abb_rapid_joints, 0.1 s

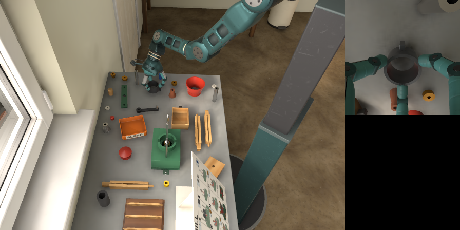R joints 10 24 54 40 -85 77, 497 -2 50, 0 0 -100, -4 -100 0, 54, tips 0 -35 152, 31 18 152, -30 17 152. Torso joints 793. Base. Camera -158 759 1042, 36 -52 -78, -80 -60 3
MoveAbsJ [9.9,24.1,53.8,39.6,-85.4,76.5], vmax, fine, tool0;
g_MoveTo 54.0;
Set_thumb [0.0,-35.2,152.5];
Set_index [31.2,18.0,152.1];
Set_middle [-30.1,17.4,152.3];
Set_torso [793.4];
Set_base [0.0,0.0,0.0];

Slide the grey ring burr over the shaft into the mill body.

MoveAbsJ [8.2,18.3,71.1,39.7,-93.6,84.8], vmax, fine, tool0;
g_MoveTo 39.3;
Set_thumb [0.0,-22.7,148.9];
Set_index [17.8,10.4,147.6];
Set_middle [-15.3,9.1,147.5];
